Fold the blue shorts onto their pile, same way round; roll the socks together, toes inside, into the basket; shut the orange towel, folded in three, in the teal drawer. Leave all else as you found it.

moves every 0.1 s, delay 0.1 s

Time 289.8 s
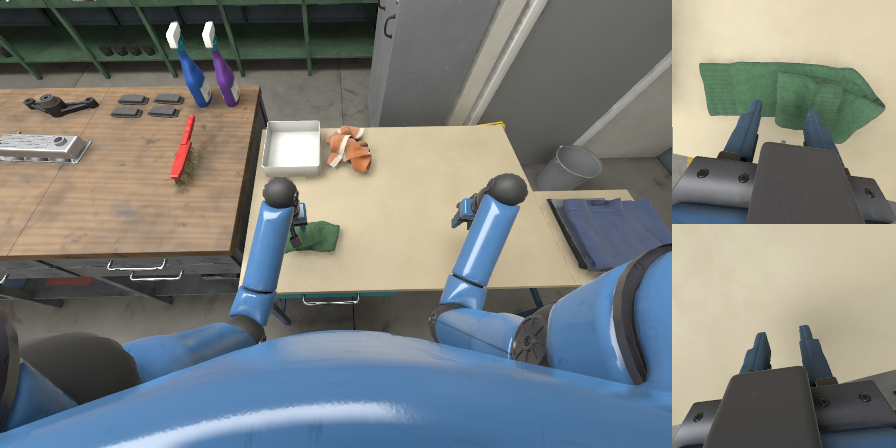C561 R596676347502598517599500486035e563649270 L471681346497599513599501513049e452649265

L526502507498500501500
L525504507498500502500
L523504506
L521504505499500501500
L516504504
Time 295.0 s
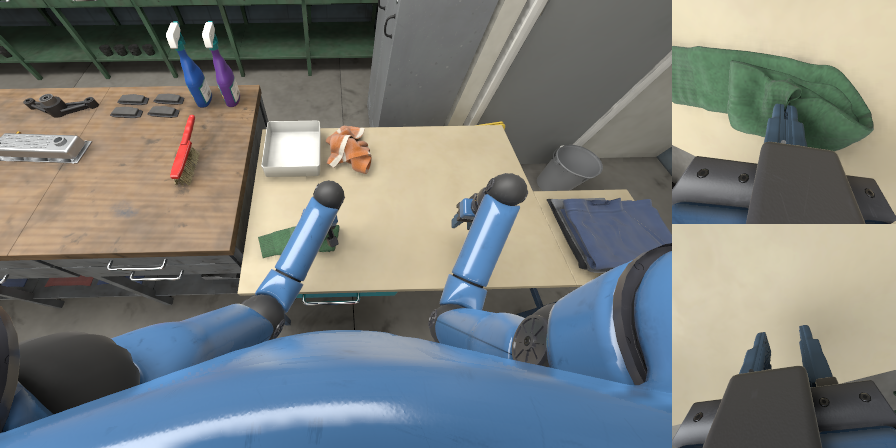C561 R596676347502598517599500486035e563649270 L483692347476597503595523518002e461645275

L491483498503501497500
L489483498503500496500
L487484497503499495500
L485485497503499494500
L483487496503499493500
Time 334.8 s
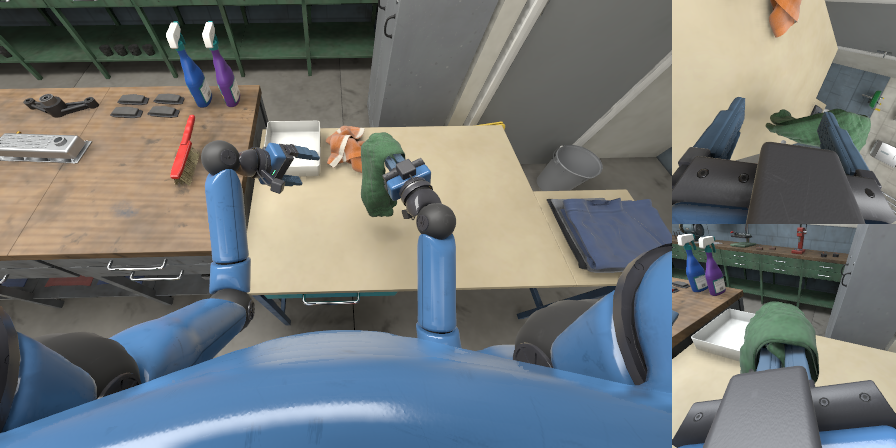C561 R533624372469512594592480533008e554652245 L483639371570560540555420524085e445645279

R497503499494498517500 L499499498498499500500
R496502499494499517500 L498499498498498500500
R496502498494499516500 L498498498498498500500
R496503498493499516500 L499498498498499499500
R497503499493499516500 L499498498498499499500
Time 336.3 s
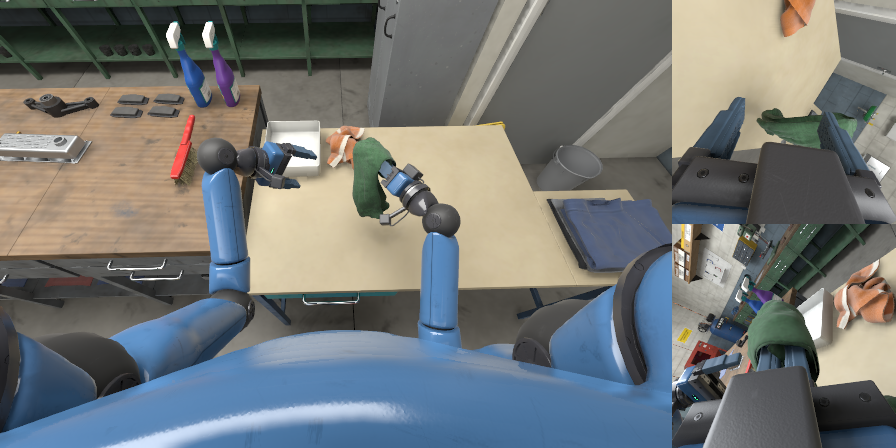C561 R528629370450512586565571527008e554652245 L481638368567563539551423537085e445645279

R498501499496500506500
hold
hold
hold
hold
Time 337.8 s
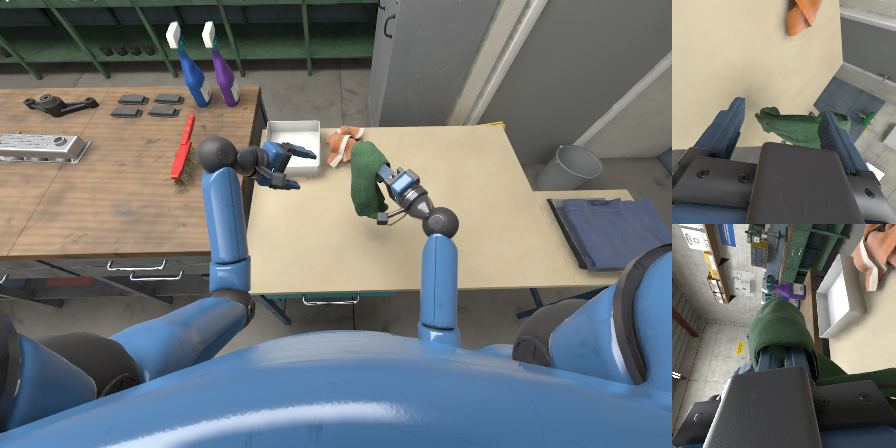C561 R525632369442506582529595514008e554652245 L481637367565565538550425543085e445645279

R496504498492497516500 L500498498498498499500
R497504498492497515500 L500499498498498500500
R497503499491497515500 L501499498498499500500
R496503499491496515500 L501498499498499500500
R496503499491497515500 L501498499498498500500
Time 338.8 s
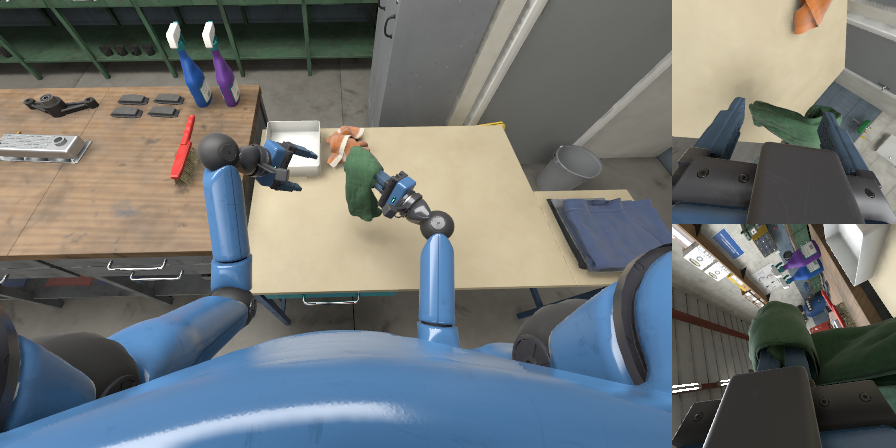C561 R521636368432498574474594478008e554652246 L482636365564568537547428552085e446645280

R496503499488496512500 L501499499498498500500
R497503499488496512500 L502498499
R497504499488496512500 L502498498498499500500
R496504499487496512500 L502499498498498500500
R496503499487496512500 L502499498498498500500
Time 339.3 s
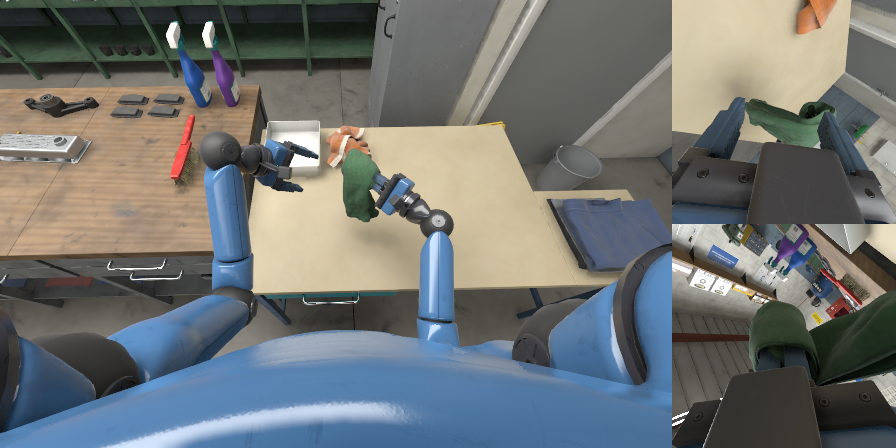C561 R519638368428498569455577455008e554652248 L483635364562569536545431556085e446644281

R496503498487496512500 L502499498498499500500
R497503498487497511500 L501499498498499499500
R497503499487497511500 L501499498498498499500
R496504499487496511500 L502499498498498500500
R496504499486496511500 L502499498498499500500
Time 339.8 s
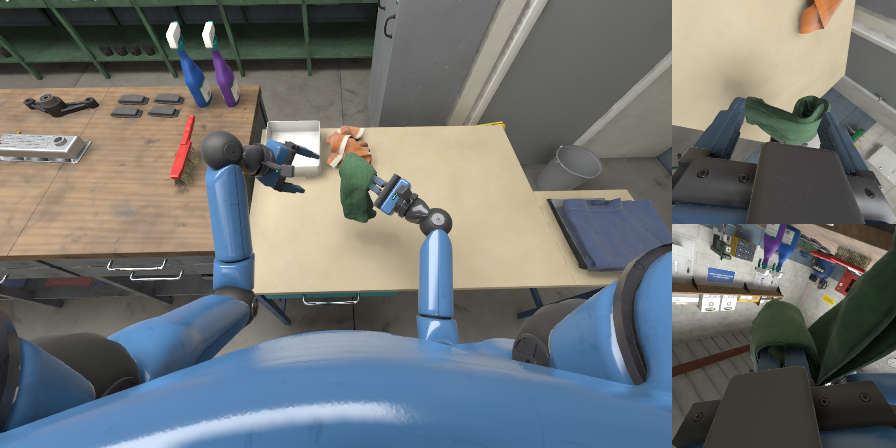C561 R517640367423498564444552435008e554652250 L484635363562570535542432560085e447644281

R497504498486496510500 L502499499498499500500
R497503499488497509500 L502499499498498500500
R497502499490497508500 L502499498
R497502499492498507500 L501499498499499500500
R499501499494499505500 L501500499
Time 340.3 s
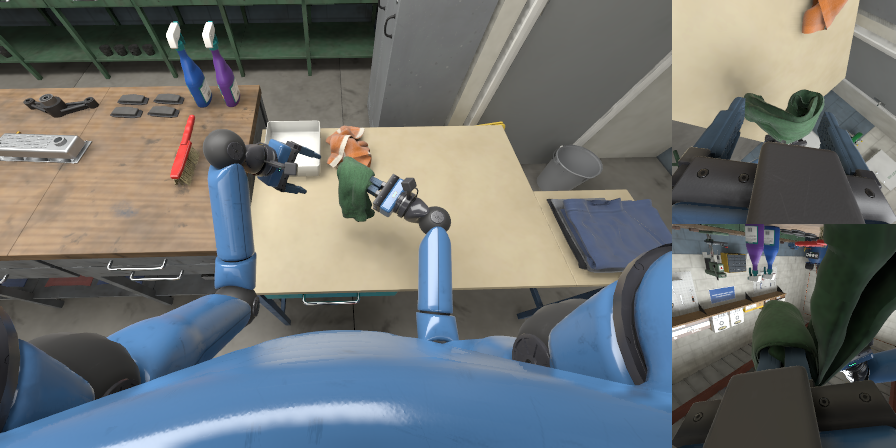C561 R515642366420498560442526423008e554652252 L485634362561571535541434563085e447644281

hold
R500500500
hold
hold
hold
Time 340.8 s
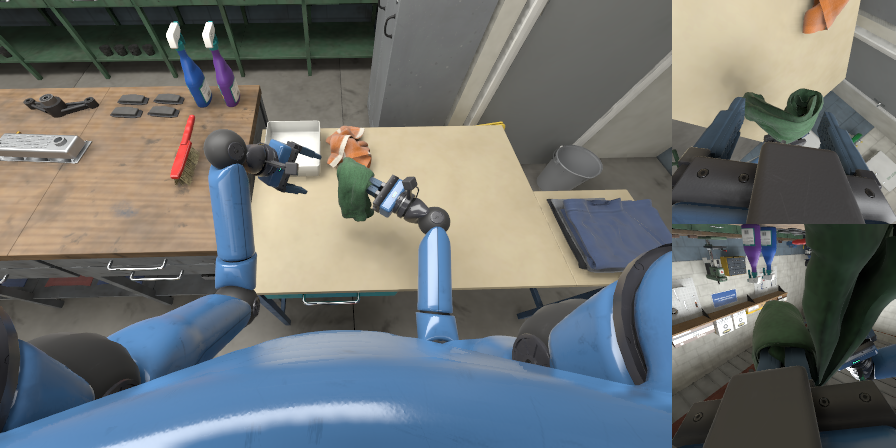C561 R515642366419498559442521421008e554652252 L485635362561572535541435564085e448644281

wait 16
R500500500498499501500 L501500499
R499501500495499501500 L501500499500499500503
R499502499492499502500 L502501498500498499500
R498502499489498503500 L502502498501498499504
R498503499487498503500 L502503498501497499500
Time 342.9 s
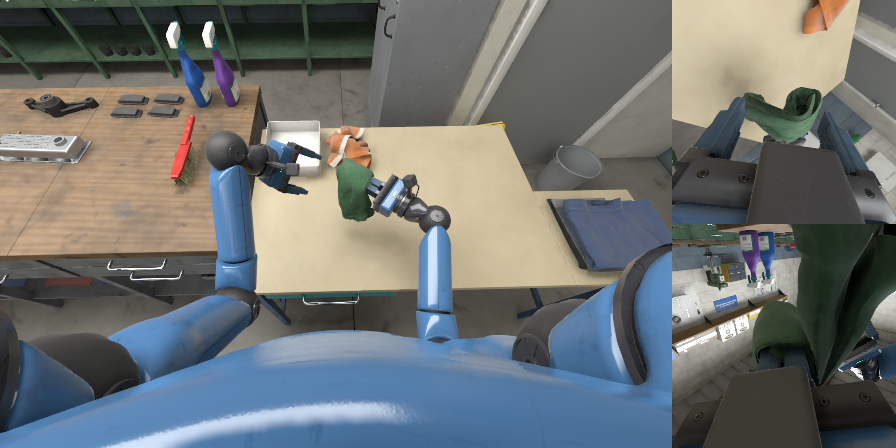C561 R515643366419500558442516420008e554652253 L486635362560571535540435564085e448645280

R498503499486498503500 L503503498501496498500
R498503499485498504500 L503503497501497498500
R498503499485497504500 L503503497501497498500
R498504499486498504500 L504503497501496498500
R498504499485499504500 L504503497501496498500
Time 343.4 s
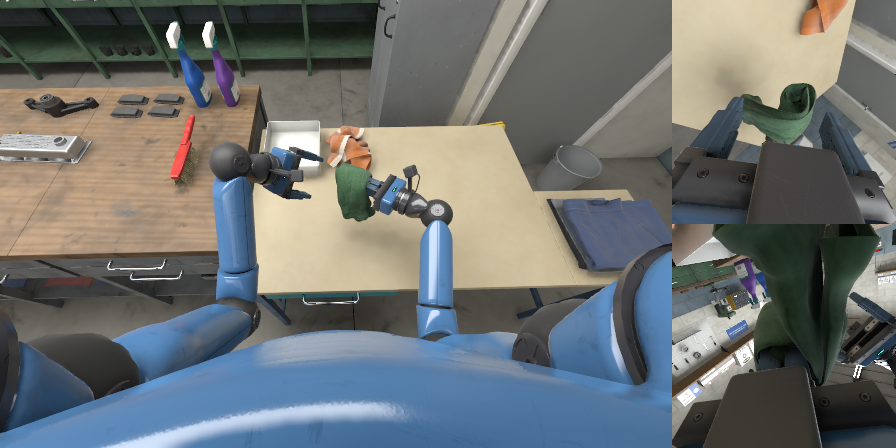C561 R514645366416510553446488417008e555652256 L487637361560569540533432565089e448647275

R497504498485499503500 L504503497501497499500
R497503499485499503500 L503503497502497499500
R498503499485499504500 L503503497502496498500
R498504499486499505500 L503504497501496498500
R498504499486499506500 L504503498501497498500
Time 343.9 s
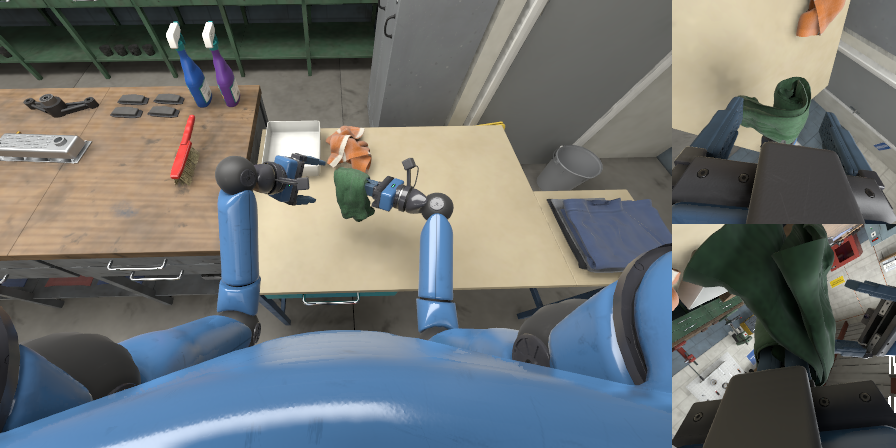C561 R512647365414518548449461423008e555651259 L489639359559566547526429566089e449649269

R498504499486499507500 L504503497501497498500
R498504499486500507500 L504503497501496498500
R497504499486500507500 L503503497501496499500
R497504499486499507500 L503504497501496499500
R498504499486499506500 L504504497501496498500
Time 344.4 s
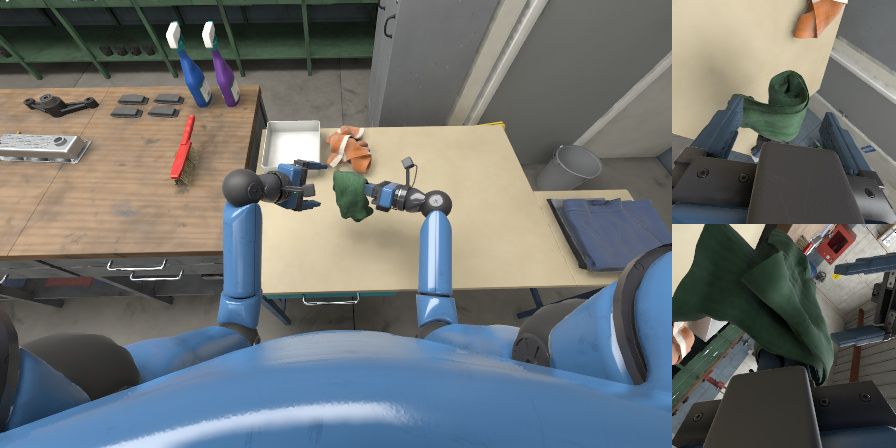C561 R511649365411519542457436436008e555651262 L491641358558563552520428566089e449650263

R498504499486500506500 L503503497502496498500
R498504499487500506500 L503503497502497498500
R498504499488499506500 L503503497501497498500
R498502499489499505500 L503502498501497499500
R499502500491500503500 L502502498500498499500
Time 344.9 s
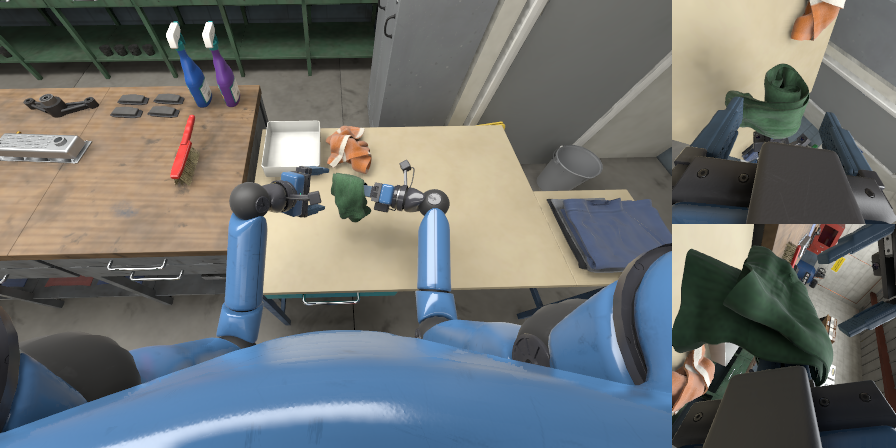C561 R510652364408518536467418454008e555651264 L493642356556559557512425565089e449651257

R499502500494500502500 L501502499500499499500
L501500500
hold
hold
hold
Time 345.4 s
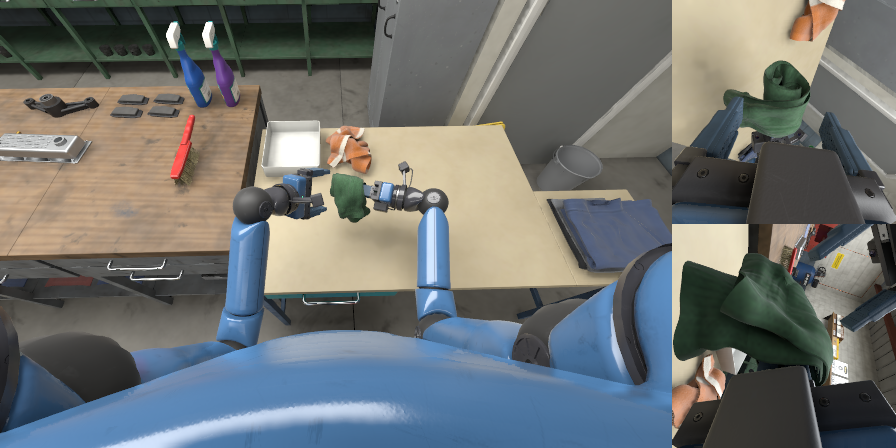C561 R509652364408518534469413462008e556651265 L494643356556559559510425565089e448651255

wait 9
L502501500500499500500
L504501501500499501503
L507501502500499501500
L509502503
L511504504501499501500
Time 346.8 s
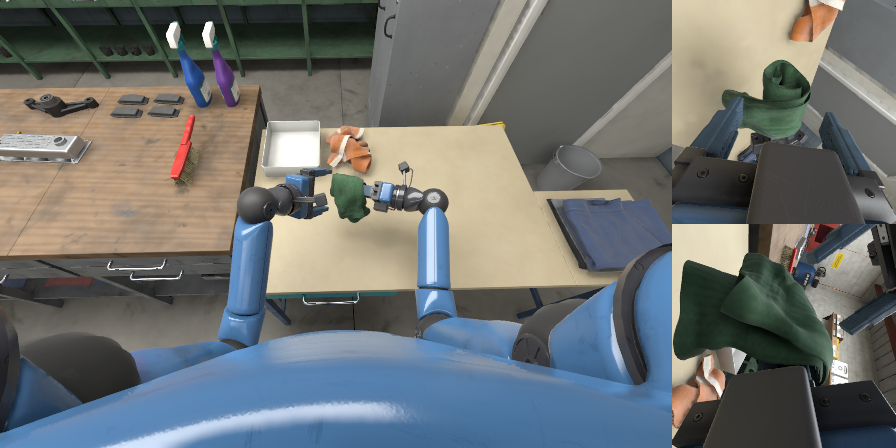C561 R509652364408518534469413462008e556651265 L496644356555559559510425565089e449651255

L511504506501498501500
L511504506500498501500
L510505506500498501500
L509506506500499501500
L508506507500499501500
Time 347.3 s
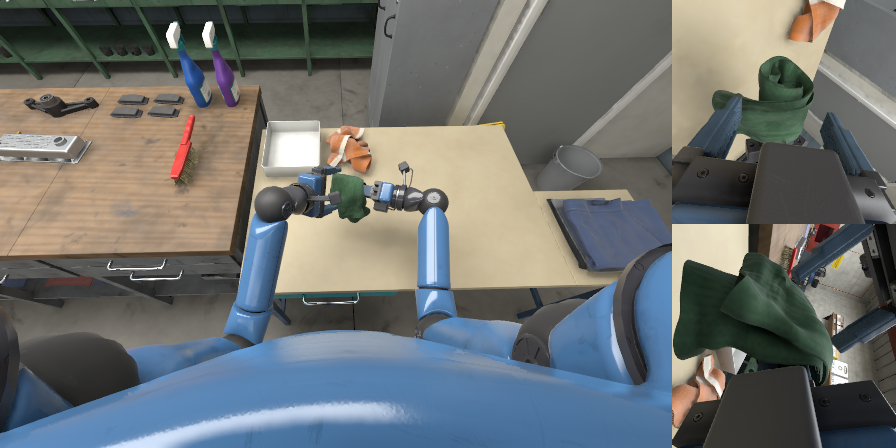C561 R509652364408518534469413462008e555651265 L502646359552560562509425565092e450651257

L508506508
L508508508
L507508508
L506508509
L505509509
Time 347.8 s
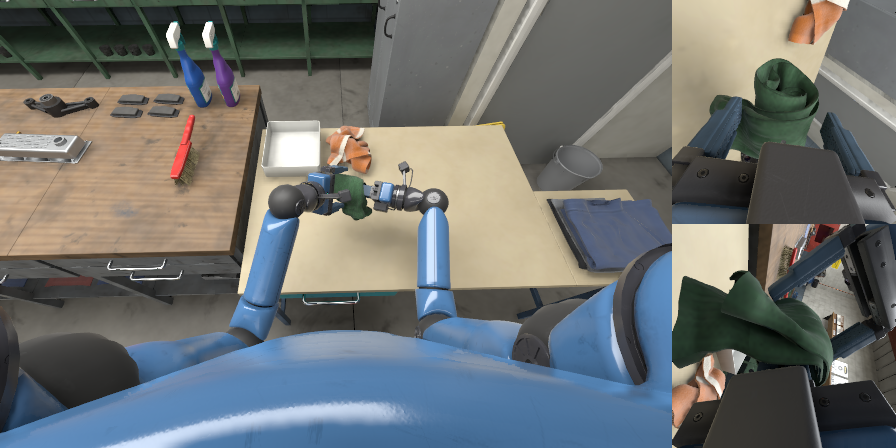C561 R509653364408518534469413462008e555651265 L506650364551560562509425565092e452650260

L504509508500500500482
L502508507
L499508506500500500470
L498506504
L498503503
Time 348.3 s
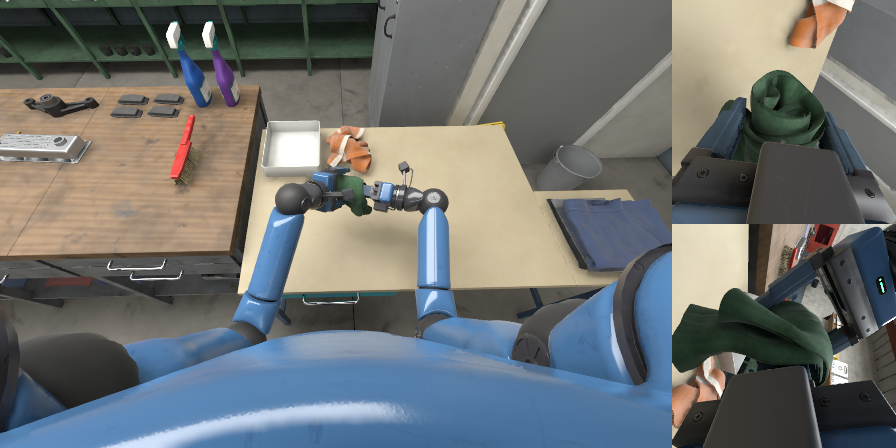C561 R509653364408518534469413462008e555651265 L508655368551560562510425565075e453650262

L499501501
hold
L500500500501500500490
hold
L500499500500500500500
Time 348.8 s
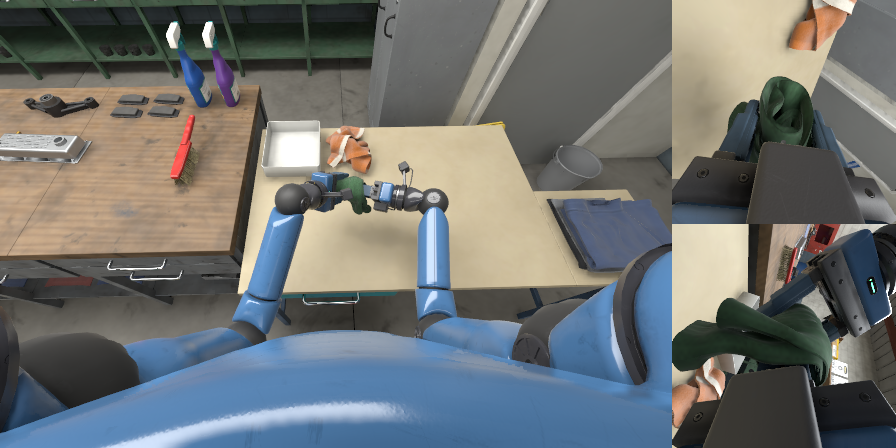C561 R509652364408517534469413462008e555651265 L507656369551560562510425565052e453650262

hold
R500500499
L500500500500500500490
hold
L500499501501500500495
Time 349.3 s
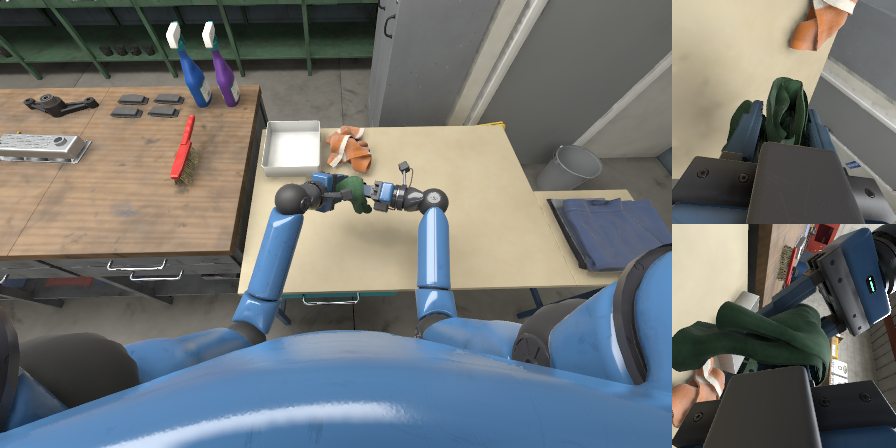C561 R509652364408517534469413462008e556651265 L507657369551560562510425565045e453650262

hold
hold
L501499500500500499490
hold
L502498500501500499494
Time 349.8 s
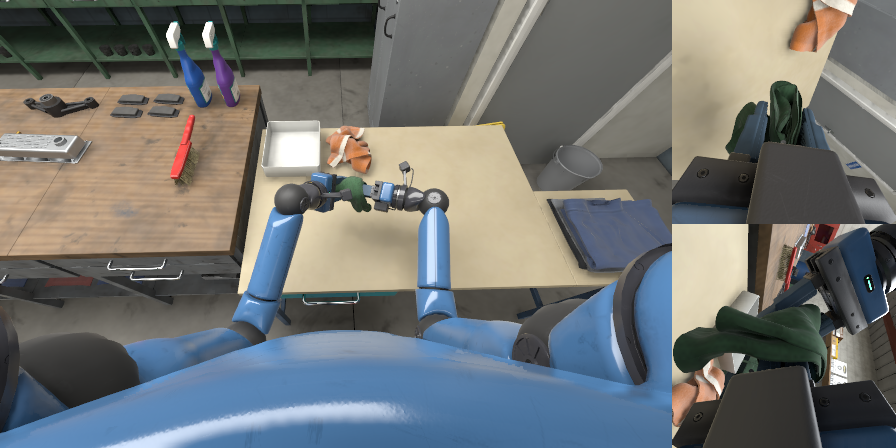C561 R510652364408517534469413462008e556651265 L507657369550560562510425565035e453650262

hold
hold
L502498500500500500490
hold
L503498499500500499494
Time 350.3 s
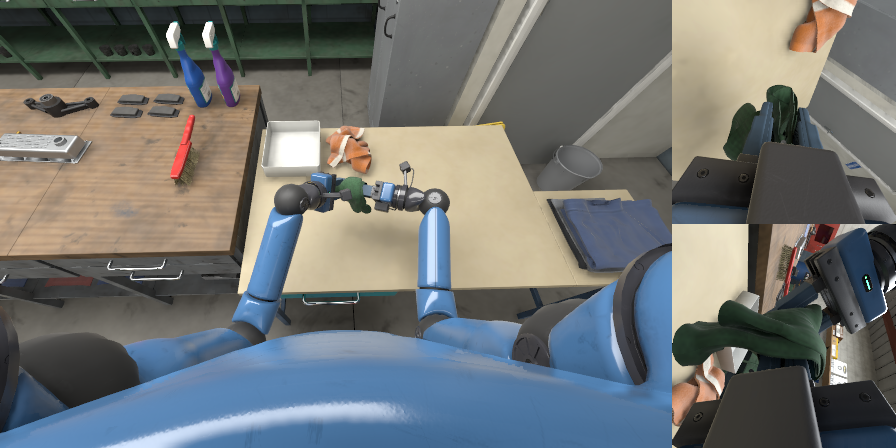C561 R510652364408517534469413462008e556651265 L507657369550560562510425565025e453650262

hold
hold
L503498499500500499490
L503498499500500499490
R497501500499500501500 L503498499500501499490
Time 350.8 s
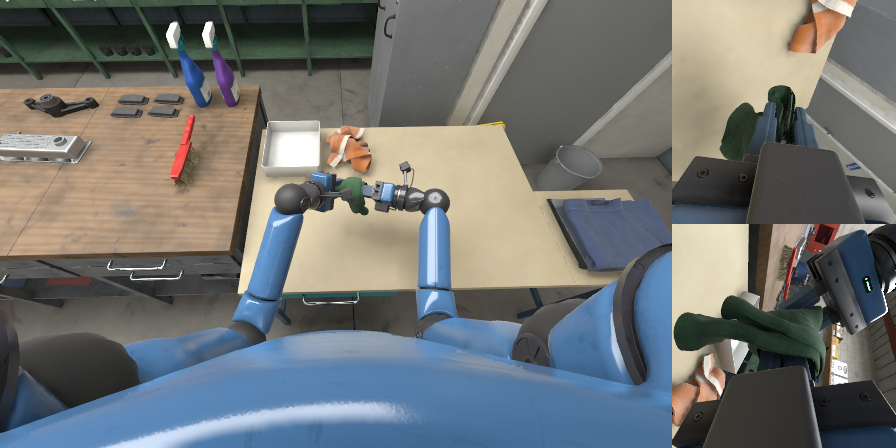C561 R510652364408518534469413462008e556651265 L507657369550561562510425565020e453650262

L503498499500501499490
L503498499500500499490
L503498499500500499490
L503498499500500498491
hold
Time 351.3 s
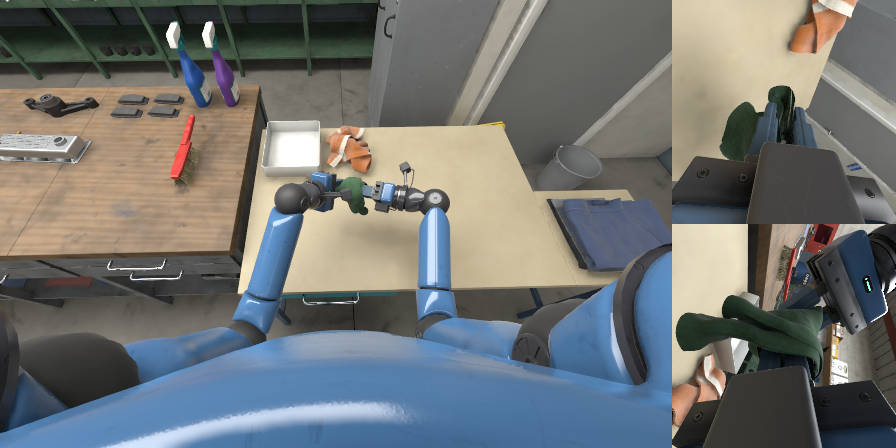C561 R510652364408517534470412462008e556651265 L506657369550561562510425565019e453650262

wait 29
R497500501500500500505
hold
hold
hold
hold
hold
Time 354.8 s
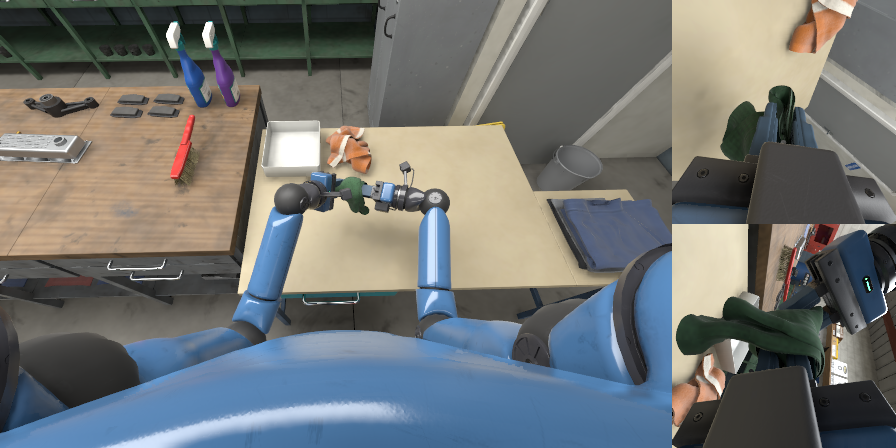C561 R510652364408517534470413462011e556651265 L506657369550560562510425565018e453650262

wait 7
R498501500
R499500500
R500500499
R501500499
R503499499
R505499498
R506499498
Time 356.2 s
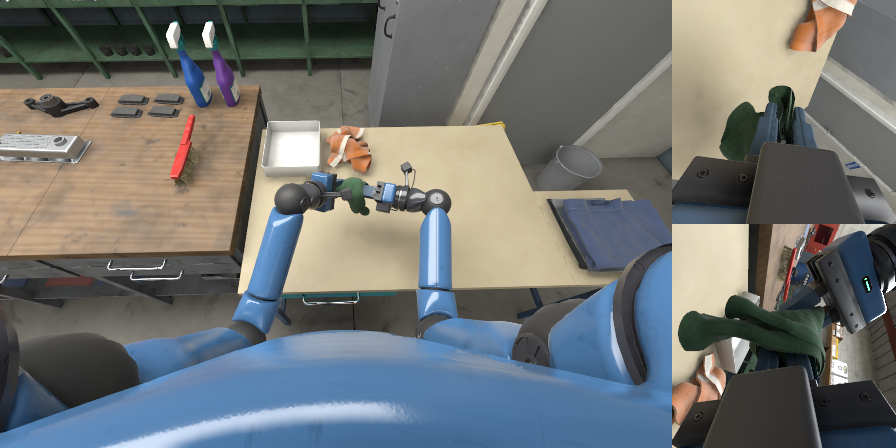C561 R511652364408517534470413462011e556651265 L507656369550560562510425565018e453650262

R506498498 L500500500
R507498497
R507498497
R506498498
R506498498
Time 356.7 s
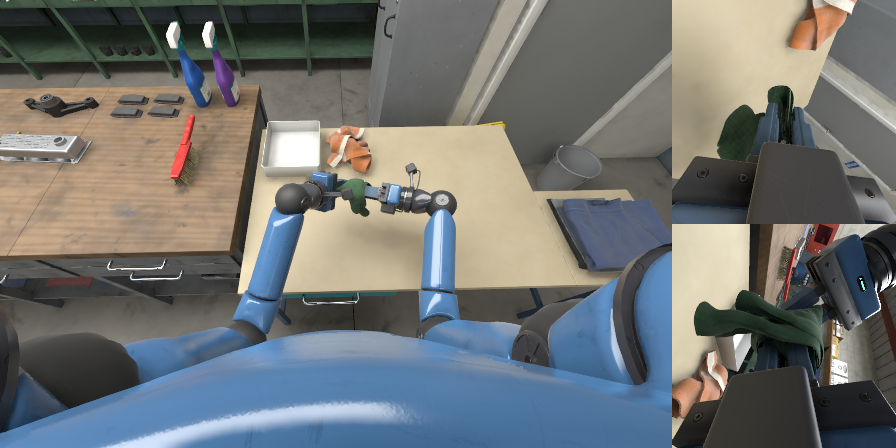C561 R514652362408517534470412462013e556651264 L508656369551560562509425565016e453650262

R505498499
R503499499
hold
hold
hold
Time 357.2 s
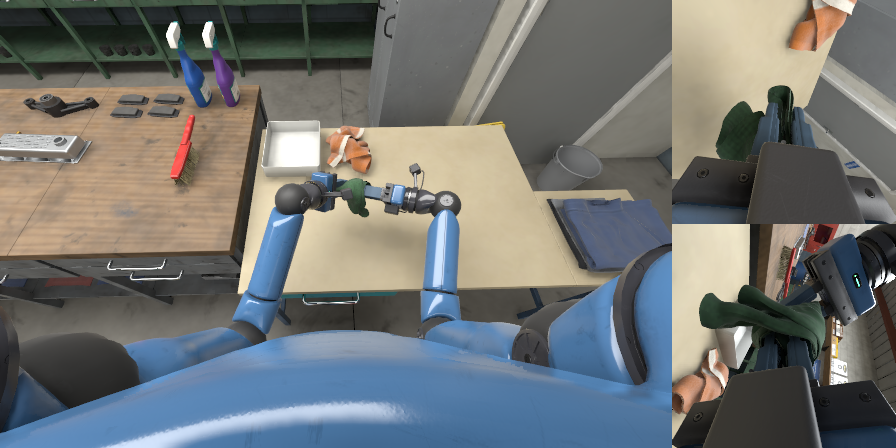C561 R516651362408517534470412462013e556651263 L507656369551560562509425565016e453650262

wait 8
R502499499
R504499498
R506499498
R508498497
R510497496
R511498496
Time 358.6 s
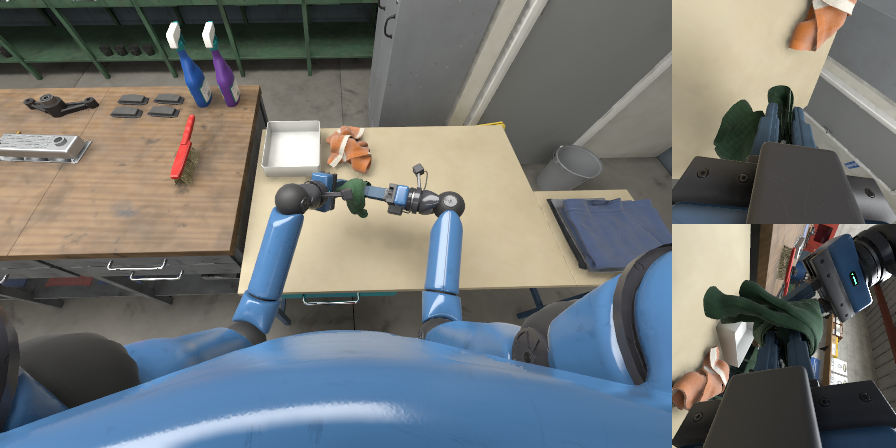C561 R519651361408517534470412462013e557651263 L507656369551560562509425565016e453650262

R512498496
R511498495
R511497495
R511497496
R512498496
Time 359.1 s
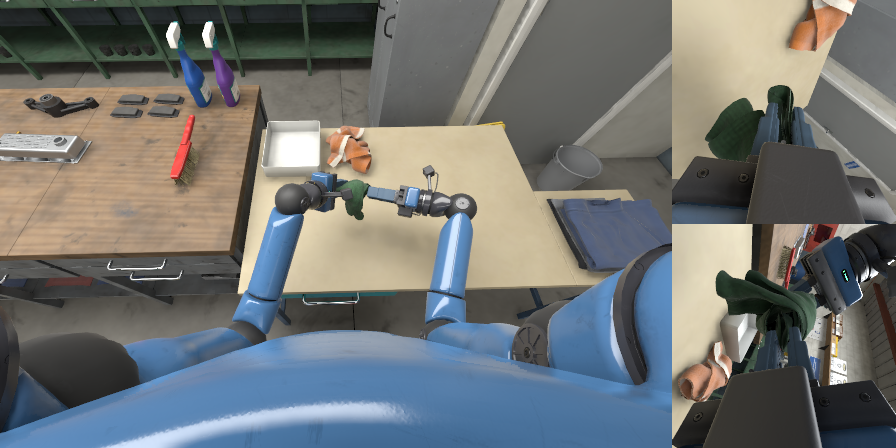C561 R525650358408517534470412462013e557651262 L507656369551560562509425565016e453650262

R511498496
R511497496
R511497496
R510498496
R509498496
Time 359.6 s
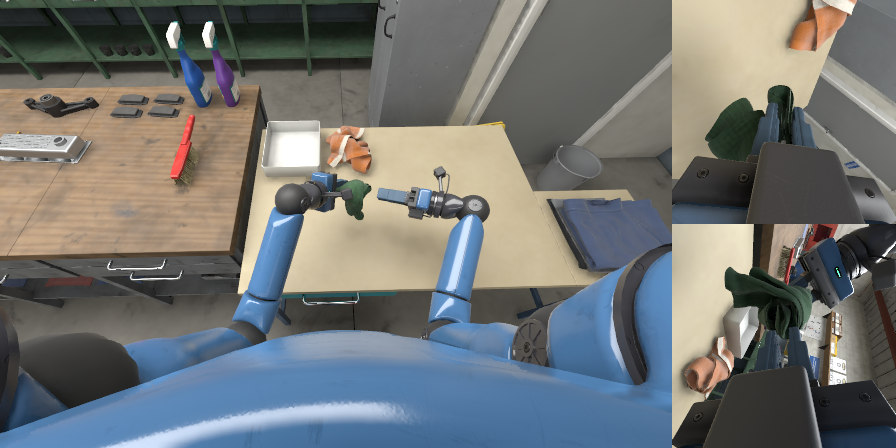C561 R531648356408517534470412462013e558651262 L507656369551560562509425565016e453650262

R507499497
R504499499
hold
hold
R500500499
hold
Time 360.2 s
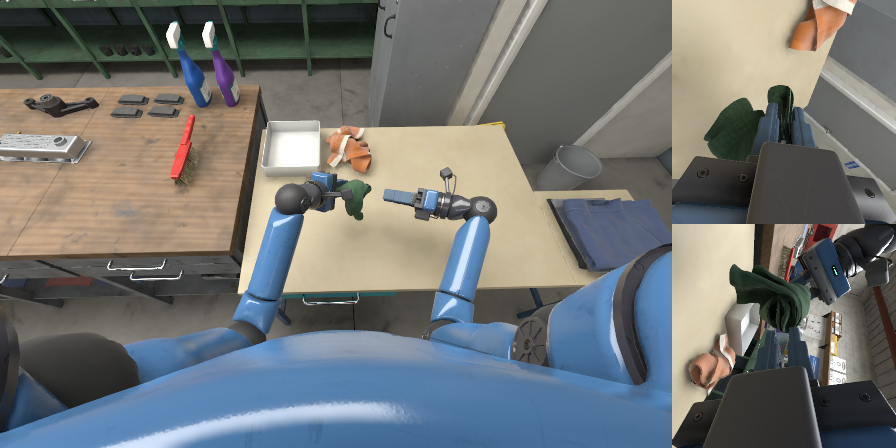C561 R535648355408517534470412462013e559651262 L507656369551560562509425565016e453650262

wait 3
B502500500
B508500500
B517499500
L500501502500500500500 B525499500
B530499500
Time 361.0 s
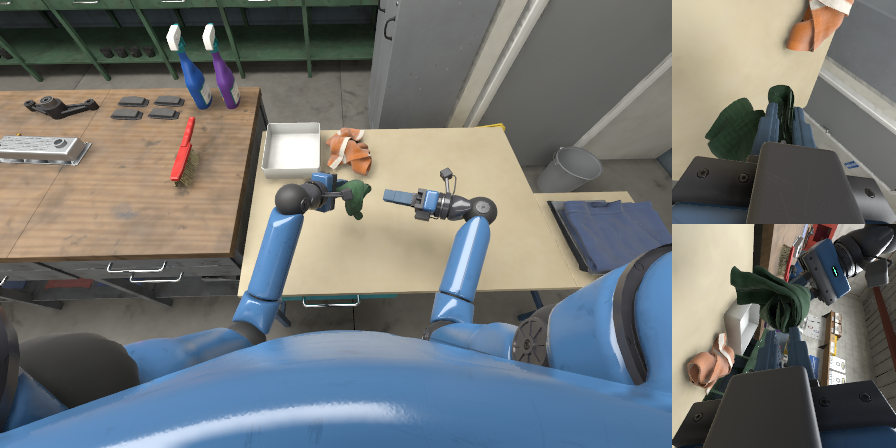C561 R535647355408517534470413462013e559651264 L507656370551560562509424565016e453650264

B531499501
R500500501 B529499501
B523500500
B516500500
B507500500
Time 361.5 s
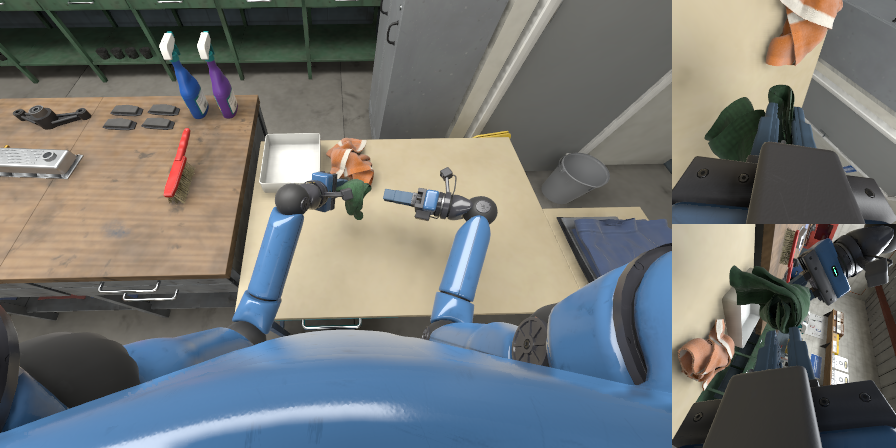C561 R535648354407517534470412463013e559651261 L507657369551560562509425565016e453650261

hold
hold
hold
hold
hold
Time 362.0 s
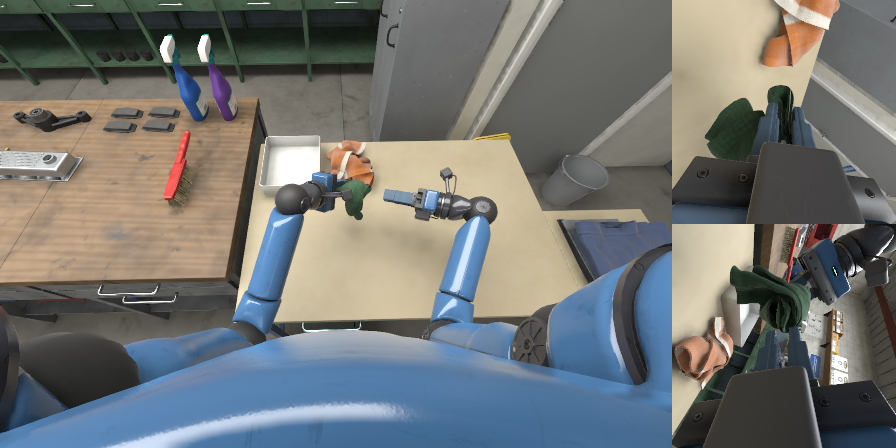C561 R535648355407517534470412462013e559651263 L507656369551560562509424565016e453650263

hold
hold
hold
R502499501504500498500 L498499501
R504499504508500495503 L496498503
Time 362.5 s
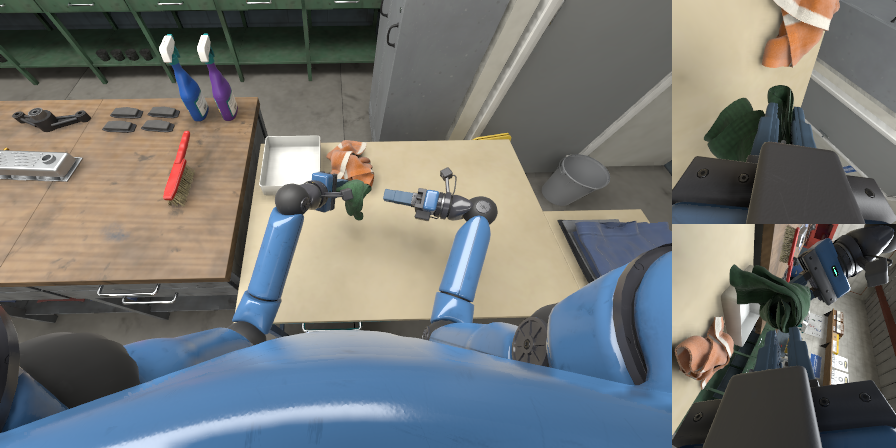C561 R535648355408517534470412462013e559651262 L507656369551560562509425565016e453650262

R506499508512501492500 L494498506499499501500
R507498510515501489504 L491497508
R509498512519501487500 L489497509499499501500
R511498514522501485500 L489496509499498501500
R511497514523501484500 L489496510498498501500
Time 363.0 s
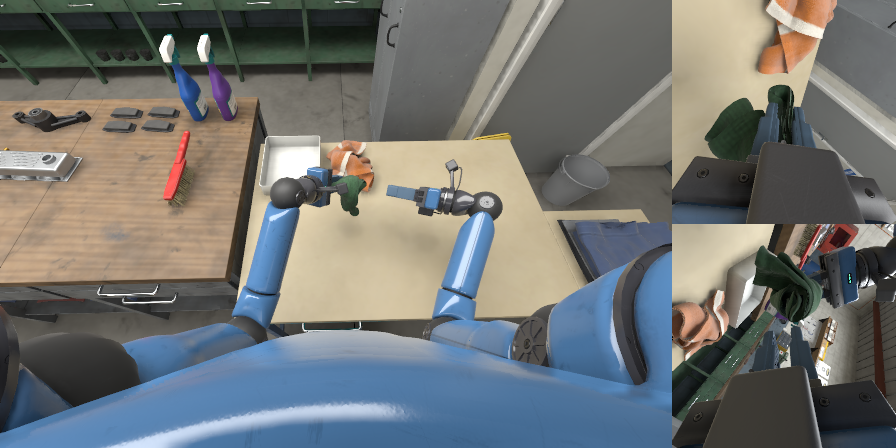C561 R538647359411523540456431443017e560651264 L503655372549561562510425566016e453649265

R510497514523501485504 L488496510498498501500
R510498515522500484500 L488496510
R510498515521500482500 L488496511499499501500
R509498514520499481500 L488496511498498502500
R509498514519498481504 L487496510
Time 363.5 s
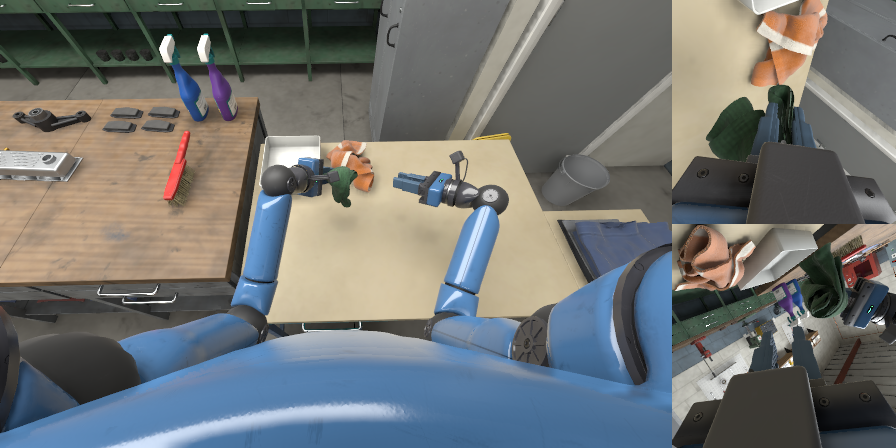C561 R544646368420531552441477423021e561650266 L497653378546564562509427568016e453648271

R509498515519498481500 L488496510499498501500
R508498515519498480500 L488497510499498501500
R507498514518497480500 L487497511499498501500
R507499515518497479504 L487497511498499501500
R506500515517496478500 L488497511498499501500
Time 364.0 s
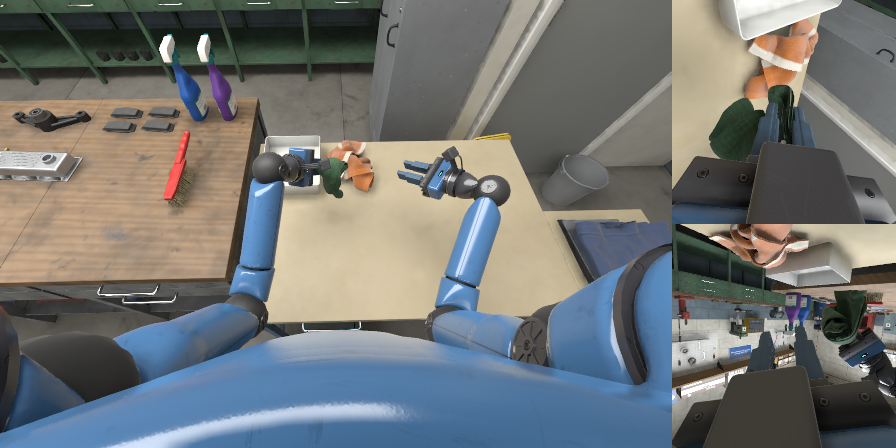C561 R549645376431539561446529421025e562650270 L490651384542566562508429570016e452646277

R506499514515495478500 L488497511499498501500
R506499515514495478500 L488497511499498501500
R505500515514495477504 L487497510498498502500
R504500515514495477500 L487497510
R503500515514495477500 L487497511499499501500
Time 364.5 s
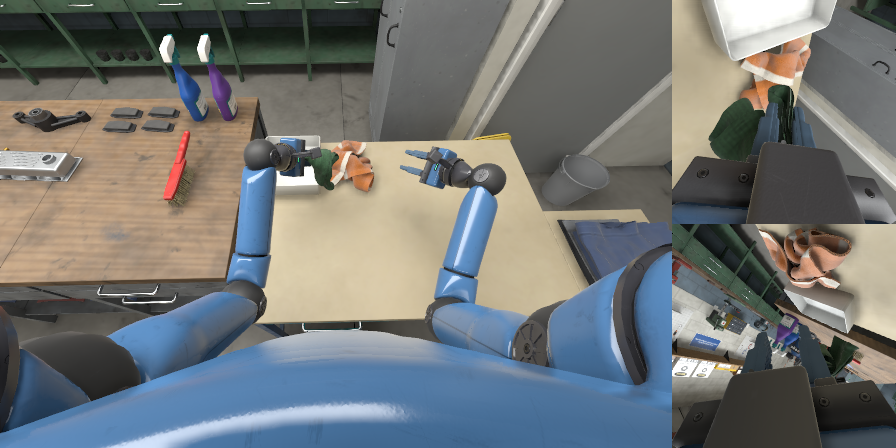C561 R552645384444547568474569432033e562648274 L483650391539569561508432573016e451643283

R502501514512494476500 L487498511498498501500
R501501514510492476504 L487498511498498501500
R501502515509492476500 L487498511499498501500
R501502515509492475500 L487498511499498501500
R500502515509492475500 L487498511498498502500
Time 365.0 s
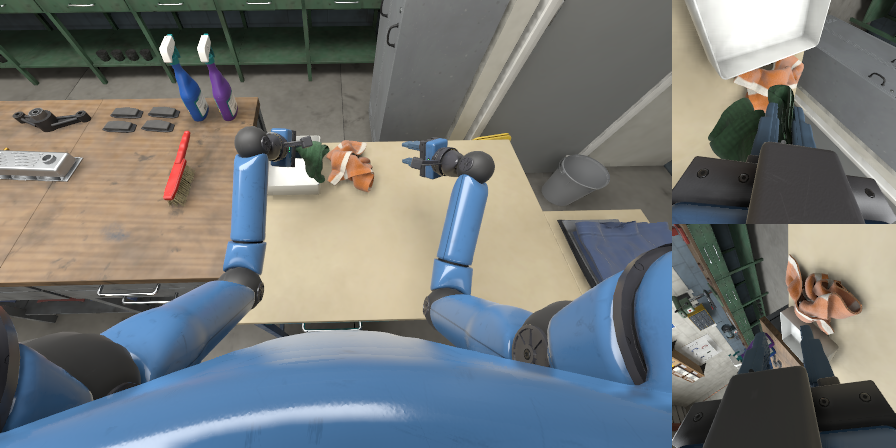C561 R553645392456553572514584447037e561647279 L477649396536571560507434574016e450640289

R499501516508492475505 L487498511
R499502515506490475500 L487499511498499501500
R499502515505489476500 L487499511498498501500
R497504515504489476500 L487499511499498501500
R496503515503489475504 L487499511499498501500
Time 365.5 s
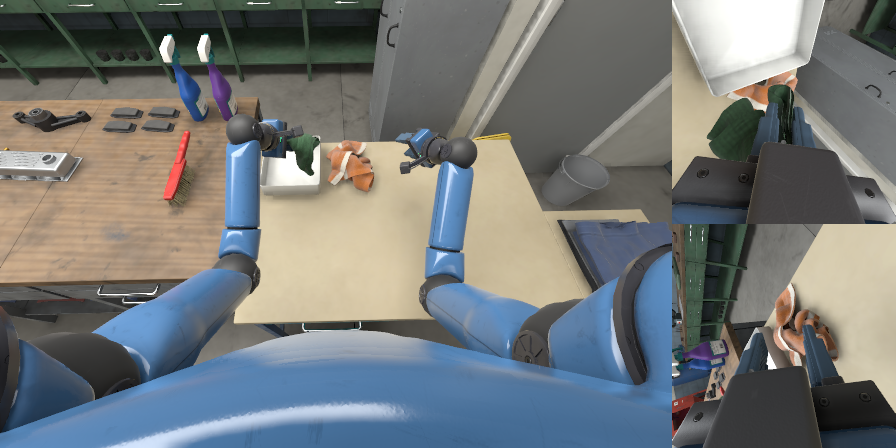C561 R553647401471561574565569468042e559645286 L469648403532574559507436577016e448636295

R495503515503489475500 L486499511498498502500
R495503516503489475500 L486499512498498502500
R495504516502487476500 L486500512498498501500
R495504515500486477505 L486500512499498501500
R494504515498486477500 L486500511499498501500
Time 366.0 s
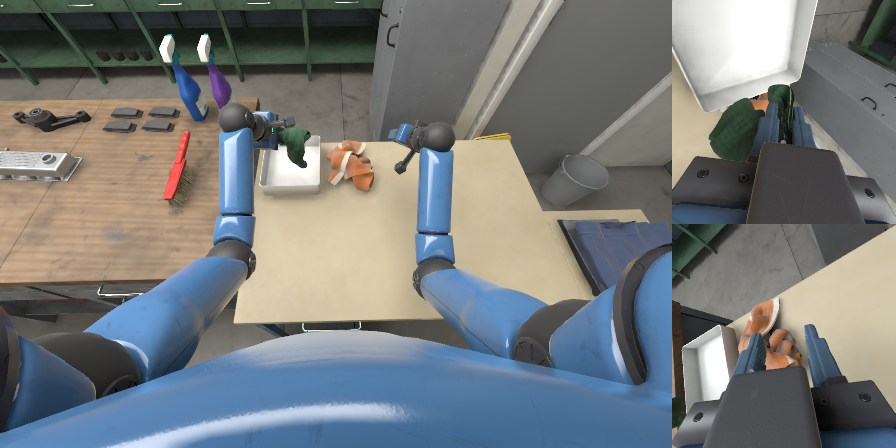C561 R551649410486567572594531489046e556641294 L461648410528577558506439579016e446632301

R494505515498487477500 L486499511498498501500
R494504514498487479500 L488499510498499501500
R494503512498489482500 L490499509499499501500
R495502509499492487500 L492500506499499501500
R498501506499495491503 L494500504499499501500
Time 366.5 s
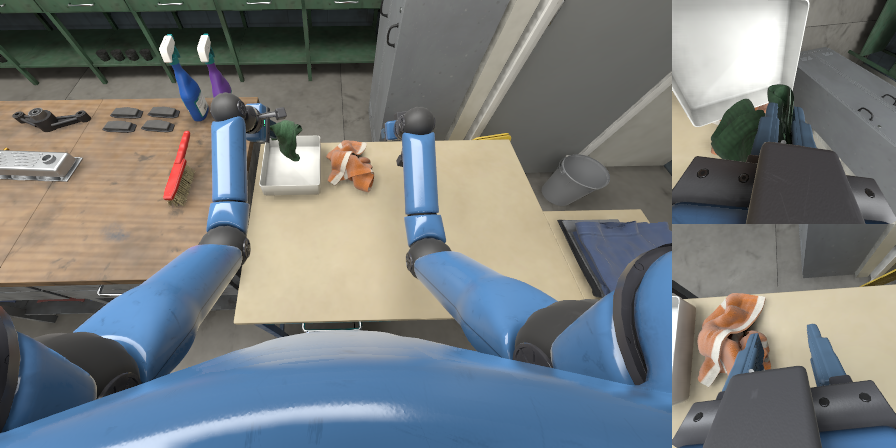C561 R547652418498574567599491514051e552635303 L455648416525578557505441580016e443627307

R499500502500497495500
hold
L500499500
hold
hold
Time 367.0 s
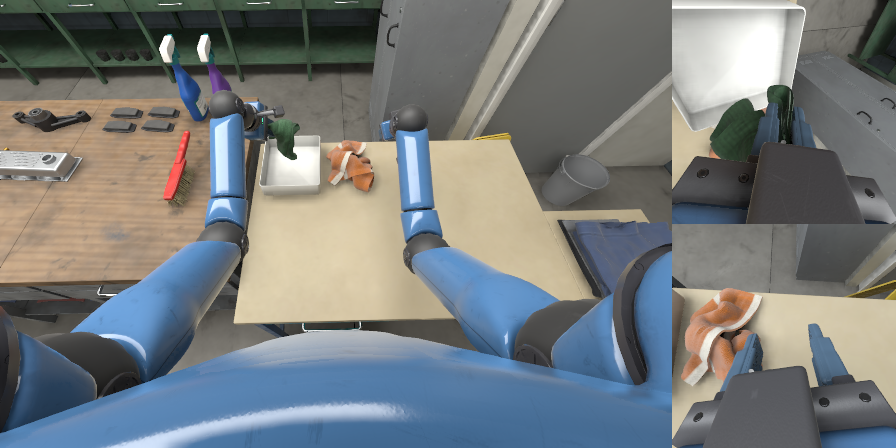C561 R546652420500574567597482519054e551634305 L453649418524579556505441581016e443626308

hold
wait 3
R500499500 L500499499
Re500503502 Le500503501
Re500506503 Le500506502
Re500507504 L500499500e500507503
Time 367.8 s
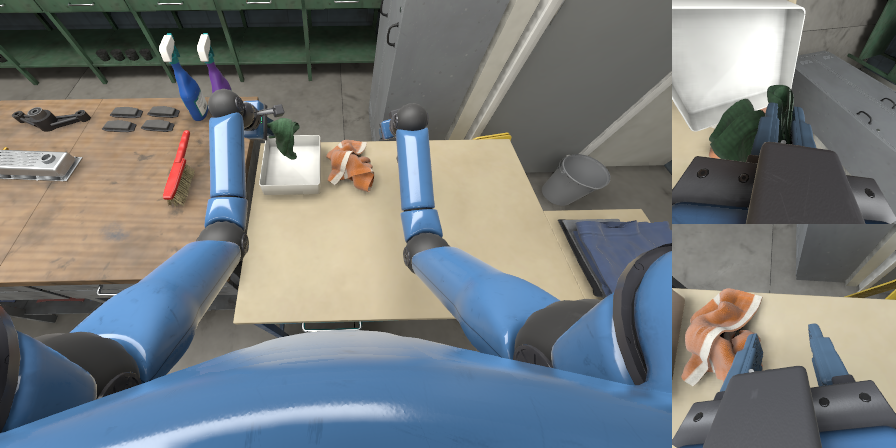C561 R546651420500574567597483519054e551633305 L453647417524579556505441581016e443625308

Re500508504 Le500508503
Re500510505 Le500509504
Re500511505 Le500511504
Re500512506 Le500512505
Re500513507 Le500512506
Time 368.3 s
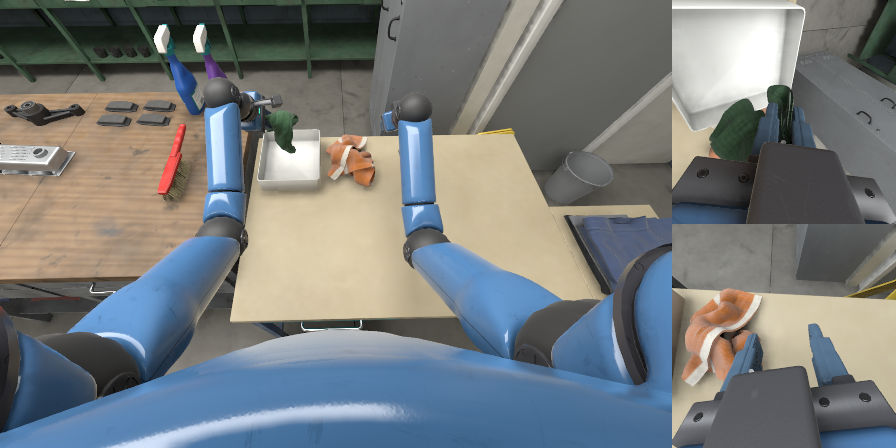C561 R546644420500574567597483519054e551631307 L453640417524579556505441581016e443623310

Re500513508 L500498500e500513506
Re500513508 Le500513507
R500499500e500513508 Le500512507
Re500512508 Le500512507
Re500512508 Le500512507
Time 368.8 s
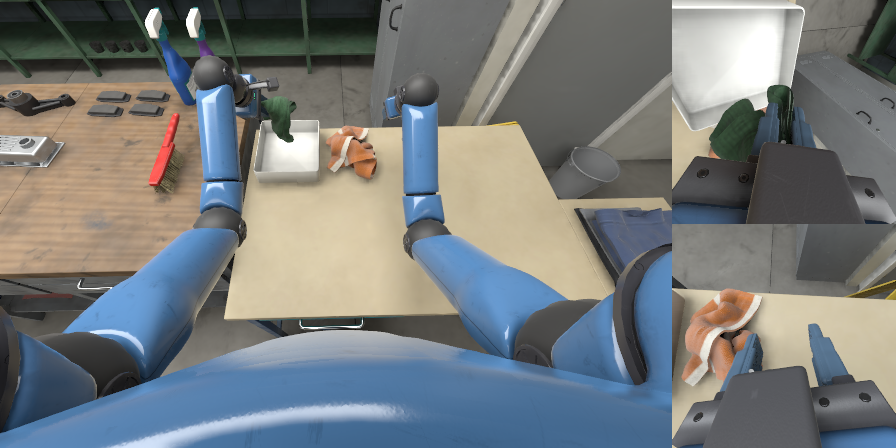C561 R546633420500574567597483519054e550628311 L453629417524579556505441581016e443619313

Re500512508 Le499512507
Re500512509 Le499511507
Re499512509 Le500511507
Re499511509 Le500511507
Re500511509 L500500500e500511507
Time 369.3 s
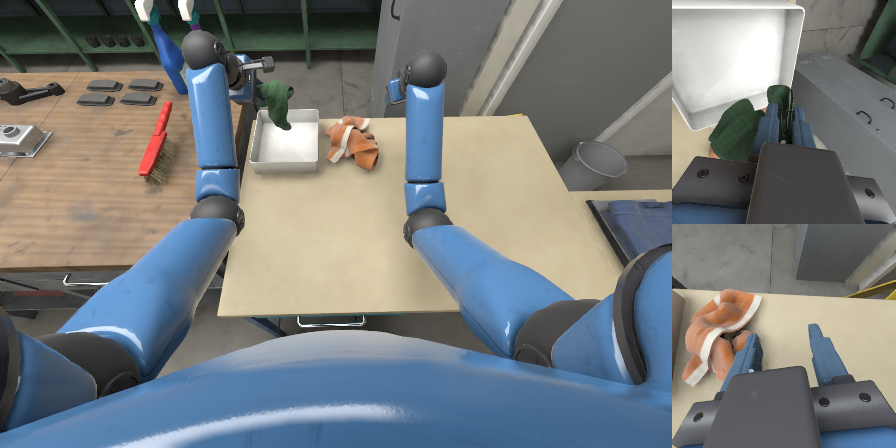C561 R546621420500574567597483519054e550623315 L453617417524579556505441581016e442614317

Re500511509 Le500510507
Re500509507 Le500508506
R500500500e500506506 Le500506504
Re500505504 L500500499e500505503
Re500505503 Le500505503
